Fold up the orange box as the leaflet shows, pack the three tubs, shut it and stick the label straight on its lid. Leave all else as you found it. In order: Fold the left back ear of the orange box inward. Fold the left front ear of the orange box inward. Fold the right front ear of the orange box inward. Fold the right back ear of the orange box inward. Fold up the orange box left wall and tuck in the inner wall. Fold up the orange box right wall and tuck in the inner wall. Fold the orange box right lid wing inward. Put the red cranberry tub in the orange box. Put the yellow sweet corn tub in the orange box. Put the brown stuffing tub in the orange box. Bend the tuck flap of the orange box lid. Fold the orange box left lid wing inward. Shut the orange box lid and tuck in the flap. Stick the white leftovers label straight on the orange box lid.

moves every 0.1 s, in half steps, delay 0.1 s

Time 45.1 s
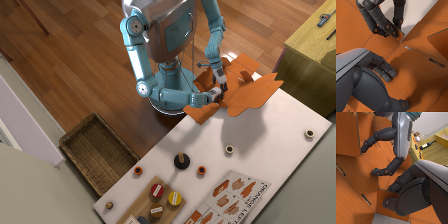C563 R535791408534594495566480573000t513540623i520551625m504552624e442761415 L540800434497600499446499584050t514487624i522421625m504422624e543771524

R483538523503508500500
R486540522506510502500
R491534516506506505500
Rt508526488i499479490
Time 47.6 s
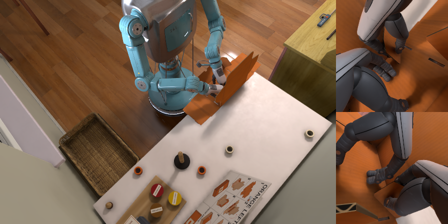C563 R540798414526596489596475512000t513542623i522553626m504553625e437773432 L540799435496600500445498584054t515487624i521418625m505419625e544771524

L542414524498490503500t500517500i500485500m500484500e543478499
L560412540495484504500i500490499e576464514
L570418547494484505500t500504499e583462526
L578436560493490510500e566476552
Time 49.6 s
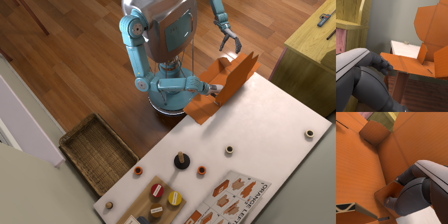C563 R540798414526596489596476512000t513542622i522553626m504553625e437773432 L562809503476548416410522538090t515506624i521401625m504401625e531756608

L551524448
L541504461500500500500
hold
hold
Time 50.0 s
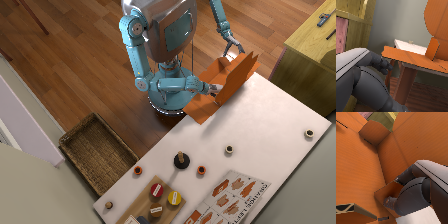C563 R540798414526596489596476512000t513542622i522553626m504553625e437773432 L570814496477546414410523536090t515506624i521401625m504401625e536761601

hold
hold
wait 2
L501504496
hold
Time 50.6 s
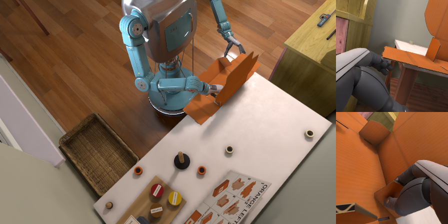C563 R540798414526596489596475512000t513542622i522553626m504553625e437773432 L569814496477546414410523536090t515506624i521401625m504401625e536761601

hold
hold
Le490504500
Le480508497
Le475510497
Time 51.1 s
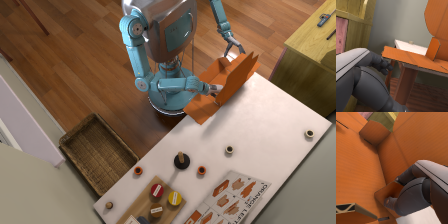C563 R540798414526596489596475512000t513542622i522553626m504553625e437773432 L569814496477546414410523536090t515506624i521401625m504401625e534762601

Le475510497
L502502497e478510496
Le478510496
Le476510495
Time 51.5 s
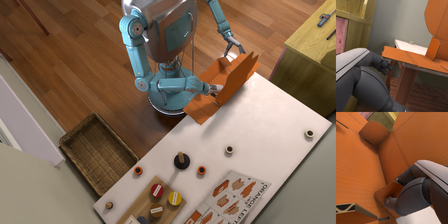C563 R540798414526596489596475512000t513542622i522553626m504553625e437773432 L569814496477546414410523536090t515506624i521401625m504401625e529764600

Le478510493
Le478508493
L501496498e480506497
L497464500e493488517
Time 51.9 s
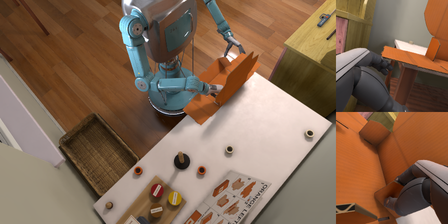C563 R540798414526596489596476512000t513542622i522553626m504553625e437773432 L569814496478546414410523536090t515506624i521401625m504401625e525766599

L494430498505500496500e507468538
L490414487515500486500
L483418473523498475500
L472430457532496464500
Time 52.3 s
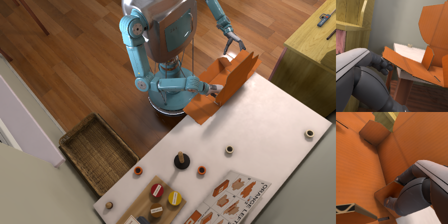C563 R540798414526596489596475512000t513542622i522553626m504553625e437773432 L568800495481554418411526537090t515506624i521401625m504401625e528759606

L463446445539496454500
L454464438543492452500i501500501
L448482436542488457500e483570418
L447498434535482469500e449580398
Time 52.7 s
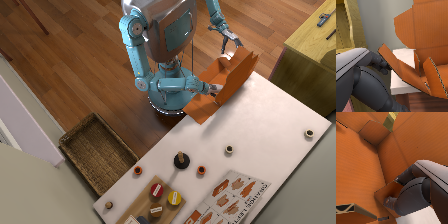C563 R540798414526596489596476512000t513542622i522553626m504553625e437773432 L559790483510578439421543543091t515506624i520399625m504401625e530767596

L454506431526480482500e432572390
L474496438518486493500i502503500
L495484449512492497500
L507476453507492498500
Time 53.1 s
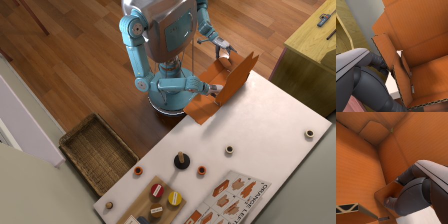C563 R540798414526596489596476512000t513542622i522553626m504553625e437773432 L553789473523584452420545540090t511507624i521403626m504401625e520778575

L511474451504486498500t505499501i502497499e499520420
L506472448502482497500t505498501i504496499e507516416
L499476447502478494500t505498501i504497500e507510413
L488482449500480493500e504506421
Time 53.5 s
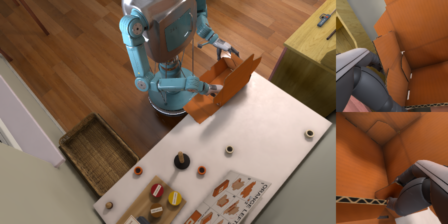C563 R540797414526596488596475511000t513542623i522553626m504553624e437773431 L556783466532585458417546530092t514507624i517400624m504401625e520782559

L478490452501486496500t504498501i507501501e507502430
L472496457501490498500i506502501e505500439
L469502457503494500500t504498500i508505502e494498448
L477506463t502499500
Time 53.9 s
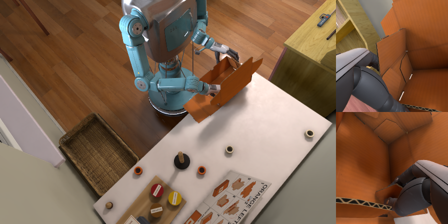C563 R539796414526596488596475511000t513541623i522553626m504552624e437773431 L552779460541583462415549517095t515506625i515392622m503399625e520782547

L486512472503506502500t501495501i507513504m501504500
Lt500491502i507517506m502507501
Lt501489502i507518506m502508501
hold
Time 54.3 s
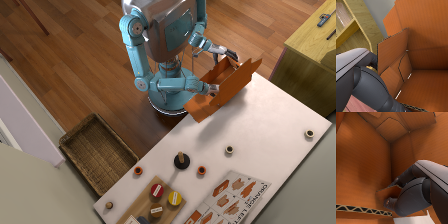C563 R539796413526596488596475511000t513541623i522552626m504552624e437773431 L551778458542583463415550514093t514501626i513390621m502397625e519782545

Lt501492501i508519506
Lt501490501i508520506m503509501
L493516482505510504500
L494522495498502509500
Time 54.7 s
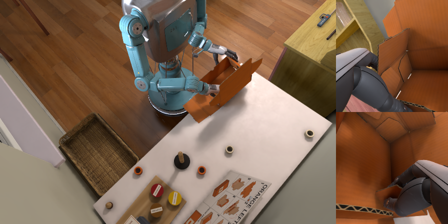C563 R539796413526596488596475511000t513541623i522552626m504552624e437773431 L551778458542583463414550514090t515499626i512391622m501398625e519782545

L492530507493496512500
L495534514489494514500t500492501
R498552509 L497534518488492513500t500493501i507516504m502505500
L496532519490492513500t500494501i505513503m501502500e507500528
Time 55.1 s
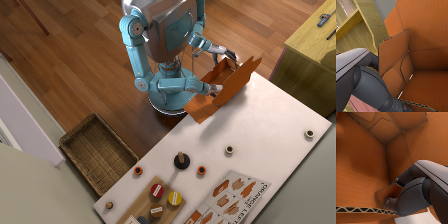C563 R540797414526596489596475511000t513541623i522552626m504553624e437773431 L550783462539583460410544504085t515499626i515396624m503403626e515782550

L496530519493496510500t501497501i504508503m500499500e526500529
L500522520498508499500t501499500i503504501m500499500e536498539
L503514522506520489500t502501500m500498500
L508510526513532480500t502497501i501504501m501500500e540492564
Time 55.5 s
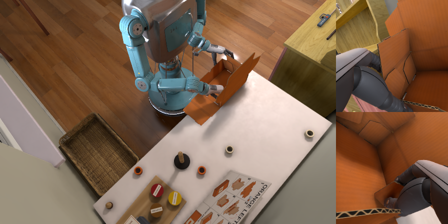C563 R540798414526596489596476511000t513542622i522553626m504553625e437773432 L549787467537582457410543505084t516500626i519400625m504403626e521782557

L509506524515534476500t502495501i500504501e540490564
L507504515511522486500t502495501m500501500
Lt498495500i501506501m500502500
L504504498t497496500
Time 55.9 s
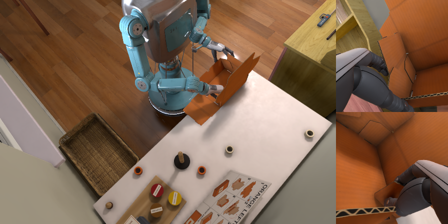C563 R540798414526596489596476511000t513542622i522553626m504553625e437773432 L550788470539581457417551522078t518497627i520404626m504404626e526780566

hold
Lt499500500i501503500
Lt500503499i501501500
Lt501505499i500499500m500499500
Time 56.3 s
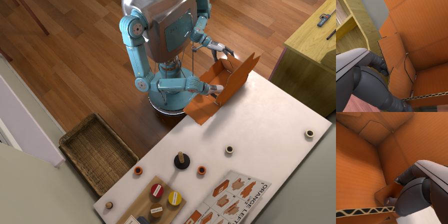C563 R540798414526596489596476512000t513542622i522553626m504553625e438773432 L550788470539581457417551522076t516496627i520406626m504405626e526780566

L504504498t501505499i500499500
Li500499499
Lt499503499
Lm500499500
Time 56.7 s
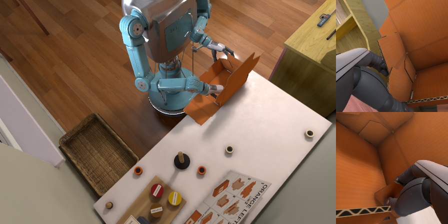C563 R540798414526596489596476511000t513542622i522553626m504553625e437773432 L550788470538581457417551522082t516501625i520405626m504404626e526780566

L502502497
hold
hold
L509498502492500504500
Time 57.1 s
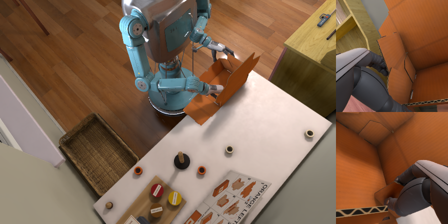C563 R540798414526596489596476511000t513542622i522553626m504553625e437773432 L550788470538581457417551522085t515503625i520404625m504403626e526780566

L518492509481500509500
L524484508480498507500t500501500i501498500m500499500
L523482502485496504500t500502500i501497500m500497500
L520482493493492500500
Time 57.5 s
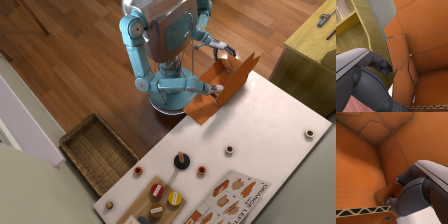C563 R540798414526596489596476511000t513542622i522553626m504553625e437773432 L554785471536577447415550515090t515507624i521402625m504402626e528779570

hold
hold
L502500497t501496501
hold
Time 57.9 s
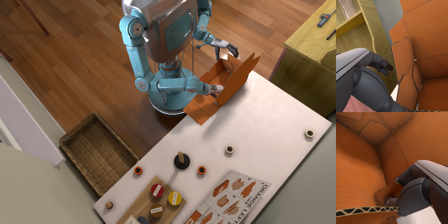C563 R540798414526596489596476511000t513542622i522553626m504553625e437773432 L555784471538576448415551512093t514509624i521401625m504400626e528780569

R502502497500500500500 L502502497t501495501
hold
Lt502496501
R500512503
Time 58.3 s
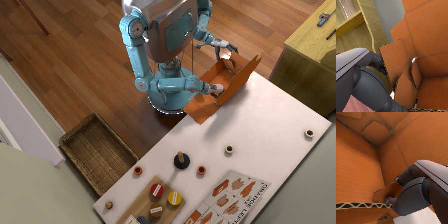C563 R540796414526596488596475511000t513541623i522552626m504553625e437773431 L555784471538576448415551512090t514505624i521401625m504400626e528780569

L500502500
hold
R499526504505498504500 L501498498501498498500t503499500i499499500
R496548512508496509500 L505490494500496497500
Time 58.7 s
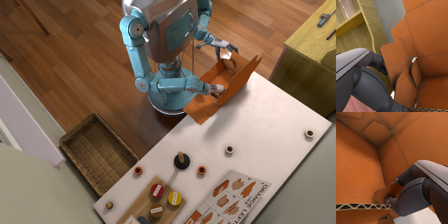C563 R540797414526596488596475511000t513542623i522553626m504553625e437773431 L555783471538576448415551512089t514505625i521401625m504400626e528780569

R493556512510496510500 L505484486502494494500
R494554511 L505482476507492490500
R494552511 L503486470512492491500t504498501
L500488463512496494500i501501500
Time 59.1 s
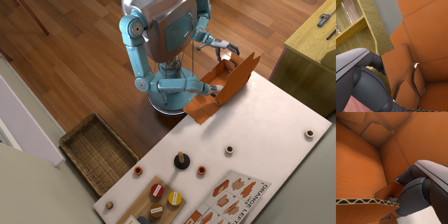C563 R540798414526596490596475512000t512542622i522553626m504553625e437773431 L556780468545576453417555510091t513507624i520400625m504400626e526781561

L498492469511498496500
L499496482506500499500t507497501
Li501500500
Lt508496501
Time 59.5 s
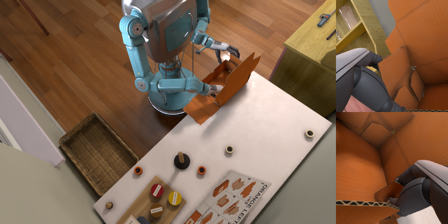C563 R540798414526596490596475512000t512542622i522553626m504553625e437773431 L556779465547577457418556512091t512506624i521401625m504400626e525782556

hold
Lt509497501
Li501499500
L503502490t509497501
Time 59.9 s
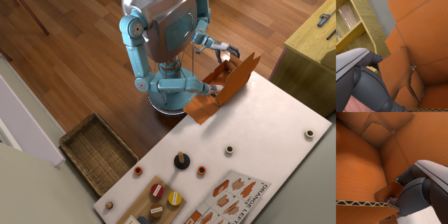C563 R540798414526596490596475512000t512542622i522553626m504553625e437773431 L556779465547577457418556512090t514506624i521401625m504400626e525782556

L501504481500498503500
L499504474502498504500
L496504472505500506500t508498501
L491504471505504506500
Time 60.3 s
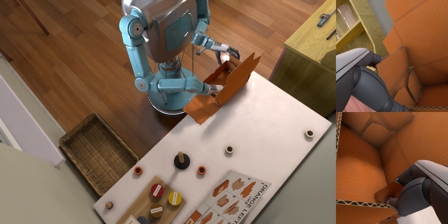C563 R540798414526596490596475512000t512542622i522553626m504553625e437773431 L555779461545579459417554513091t516506625i521400625m504400626e524782552

L489504472507506508500
L486502472508508506500i501501501
L487502470508508506500t505497501i502501501e503498472
L487502473506508505500i503502501
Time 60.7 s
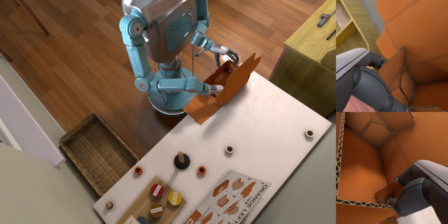C563 R540798414526596490596475512000t512542622i522553626m504553625e437773431 L553779458541583461416550519091t517506625i519399625m504400626e523782547

L493502480504506505500t504497501
Li504503500
Lt504498500
hold
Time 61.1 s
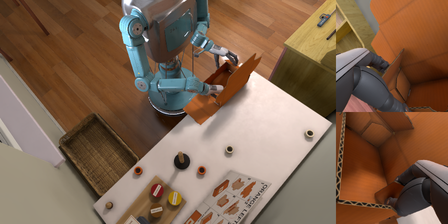C563 R540798414526596490596475512000t512542622i522553626m504553625e437773431 L552779456539584462415549521090t516505625i520400625m504400626e523782546

Lt505500500i504501501m500498500
L496506482511508506500
L493512470522516514500t505501500i504501501
L495516464530522517500
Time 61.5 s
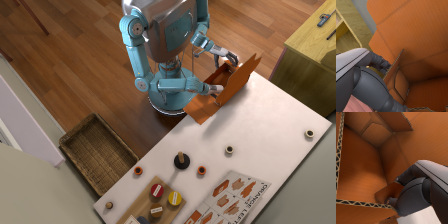C563 R540798414526596490596475512000t512542622i522553626m504553625e437773431 L551780454533588466414543528094t516507624i521399625m504399626e523781542

L498520469534524518500t504499501
L503522475537526517500
L508526479538526516500t503498501
L508520486526520512500t502497501
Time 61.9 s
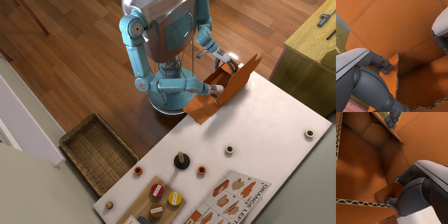C563 R540798414526596490596475512000t512542622i522553626m504553625e437773431 L550783450519597485417524551096t518510624i524400626m504397625e527779533

Lt501496501i499500500m500502500
L504512498t498494501i497503500
Lt497487503i497508502m500505501
Lt498484503i498509502m500506501
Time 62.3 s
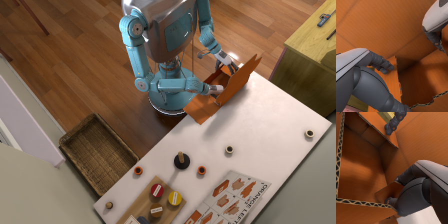C563 R540798414526596490596475512000t512542622i522553626m504553625e437773431 L550784450516598488419520555092t517508624i522403626m504397625e528779532

Lt498488503i499505501m500505501
Lt498494501m500504500
Lt498497500i500499499
L512504504511510508500t498499500i500497499m500502500
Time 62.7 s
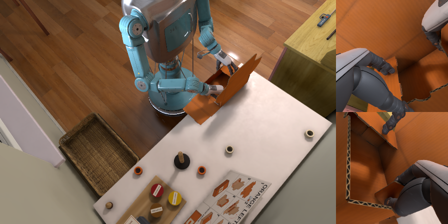C563 R540798414526596490596475512000t512542622i522553626m504553625e437773431 L550784450516598488419520555082t517502626i521409627m504401625e528779532

L519496511523530522500t498501500i500497499e540490487
L526490519531546533500t498501500i500497499e572478484
L526488522535554536500t499500500i500498499m499500500e600466482
L526488519530552530500t499491501i500504500m499503500e607458490
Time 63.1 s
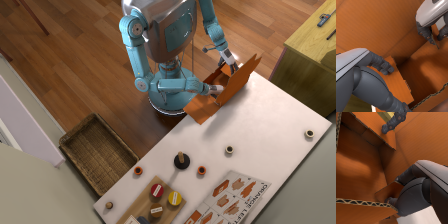C563 R540798414526596490596475512000t512542622i522553626m504553625e437773431 L553781454494600507441491580087t516504625i521405626m505400625e541774529

L525494513521548515500t500493501i500503500e595458506
L524500508512544507500t500494501i500504501m499505501e581460515
L521504505509534504500t500495500i500504500m499505501e555470513
Lt500494500i500504500m499504501e525486506
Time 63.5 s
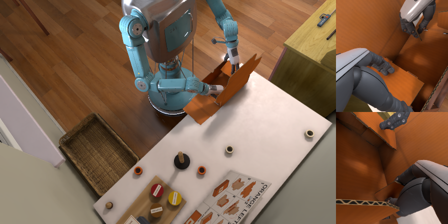C563 R540798414526596490596475512000t512542622i522553626m504553625e437773431 L557780456493598516465482592075t516496626i521410627m505404625e557767531

L507506500503504502500t500494500i500504500m499504500
Lt500494500i500504500m499505500
R504502498500500500500 L504502498500500500500t500494500i500505500m500506500
Lt500493499i500505499m500506500
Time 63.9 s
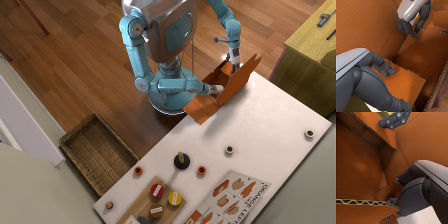C563 R540797414527596489596475512000t513542623i522553626m504554625e437773431 L557780455494598516467483593060t516488626i521416626m504409625e558766531

Lt500492498i500506499m500506500
Lt500491498i500507499m500507500
Lt501486496i500513498m500514499
Lt501485496i500515498m500515499
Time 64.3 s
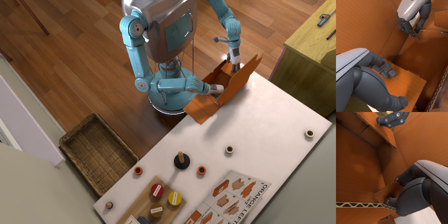C563 R540797414527596489596475512000t513542623i522553626m504553625e437773431 L557779455494598516466483593042t516477624i521425625m504416624e558766531

R500514503 L502506501502502501500t501485496i500514497m500514499
R498532506505498506500 L509508504504524501500t500488497i500511498m500511499
R494552511508498509500 L519510504509546502500t500490497i500509498m500509499
R494552511507498510500 L523510502506554502500t500491498i500508499m500508500
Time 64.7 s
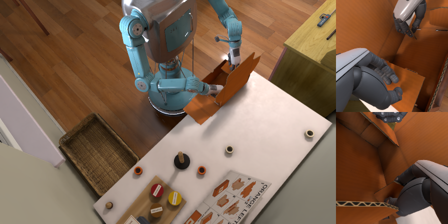C563 R540798414526596490596475511000t513542622i522553626m504553625e437773431 L559780456497598521487479597006t517459619i521443622m505435622e561764531

R493552510 L520510500503548502500t501492498i500506499m500506500
L518508499502544501500t498517506i500488504m499495504
L520508500500544500500m499491505
L520508497498540499500t499516504i500486503m499488505
